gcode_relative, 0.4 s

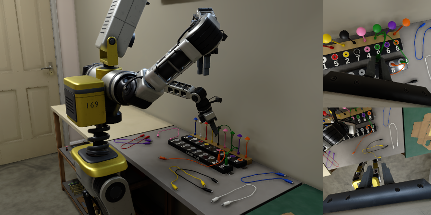R 343 -213 471, 0 0 -100, 0 -100 0, 25. L 544 -88 145, 40 -18 -90, -42 -91 0, 11. Base. Camera -415 -1078 643, 53 81 -27, 84 -55 -1

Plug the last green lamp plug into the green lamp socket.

T2 G91 G1 X32.9 Y-15.6 Z-34.3 A-5.8 B-12.6 C3.4 S0.0
